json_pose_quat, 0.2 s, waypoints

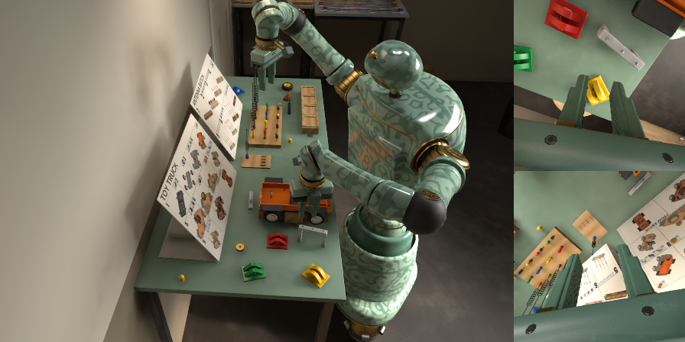R 449 -201 409, -1 -1 -100, 82 57 -2, 40. L 460 156 175, 1 0 -100, -98 20 -1, 25. Base. Camera 866 823 1017, -26 -70 -66, -94 35 0
{"right": {"position": [0.449, -0.201, 0.409], "rotation": [0.002, -0.463, -0.887, 0.008], "gripper": 0.040}, "left": {"position": [0.460, 0.156, 0.175], "rotation": [0.002, -0.632, 0.775, -0.003], "gripper": 0.025}, "base": [0.000, 0.000, 0.000]}

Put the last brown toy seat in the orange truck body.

{"right": {"position": [0.449, -0.202, 0.409], "rotation": [0.004, -0.462, -0.887, 0.011]}, "left": {"rotation": [0.002, -0.632, 0.775, -0.002]}, "base": [-0.008, -0.023, -0.024]}
